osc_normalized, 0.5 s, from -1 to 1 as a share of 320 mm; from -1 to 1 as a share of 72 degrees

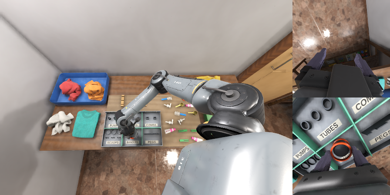R 337 -102 71, 0 0 -100, -100 -8 0, 65. L 300 400 179, 0 0 -100, 100 0 0, 94. Base. Camera 190 -54 930, 21 -38 -90, -87 -48 0

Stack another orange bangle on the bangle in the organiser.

[0.001, -0.001, -0.043, -0.001, 0.001, 0.009, -0.27, 0.000, 0.000, 0.000, 0.000, 0.000, 0.000, -1.00, 0.000, 0.000, 0.000]
